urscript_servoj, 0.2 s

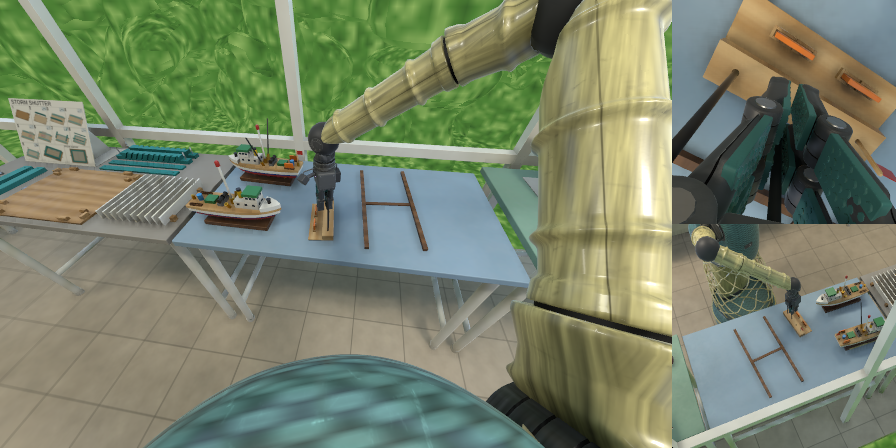R joints 131 21 38 105 -53 -52 -41, 724 -72 911, 2 3 -100, 100 9 2, 5. Torso joints 556. Base. Camera 131 -14 1408, 70 -12 -71, -16 -99 0
servoj([2.2902, 0.3614, 0.6687, 1.8334, -0.9298, -0.9069, -0.7223])
rq_move(244)
set_torso([0.556])
set_base([0.000, 0.000, 0.0000])

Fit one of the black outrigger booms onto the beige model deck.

servoj([2.3197, 0.3697, 0.6801, 1.8309, -0.9057, -0.9386, -0.7367])
rq_move(255)
set_base([0.000, 0.000, 0.0001])
